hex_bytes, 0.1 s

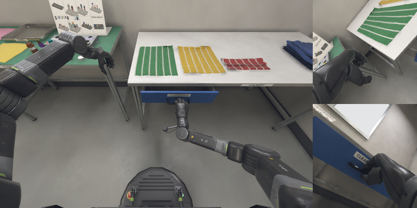R 134 595 446, 0 50 87, -1 -87 50, 0, tips 15 37 124, 22 50 124, 5 51 124, -12 53 121, -27 52 110. L -279 410 552, 0 100 0, -31 0 -95, 47, tips 15 -16 124, 21 -78 125, 4 -78 125, -13 -78 122, -28 -80 110. Base. Head 0 47. Camera 1295, 0 81 59, 100 0 0

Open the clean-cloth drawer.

8007BA786800800800FFF800800800800800800800800800800800800800800800800800800800800800831800800800800800800800800800800800800800800800800800800800800
